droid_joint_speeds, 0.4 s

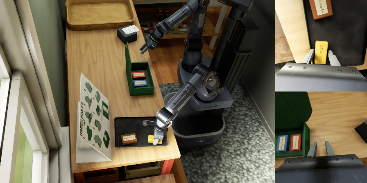R joints -83 13 -66 117 -33 34 40, 462 -153 854, 57 -3 -82, -5 -100 0, 28. L joints 11 34 -31 66 6 68 -54, 510 497 767, 10 -3 -99, -29 -96 0, 51. Torso joints 283. Base. Camera 858 1285 2152, -17 -63 -76, -98 19 6

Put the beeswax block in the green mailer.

[0.00, 0.00, 0.00, 0.00, 0.00, 0.00, 0.00, 0.74, 0.00, 0.00, 0.00, -0.01, 0.00, 0.01, 0.00, 0.58, 0.000, 0.000, 0.000, 0.000]
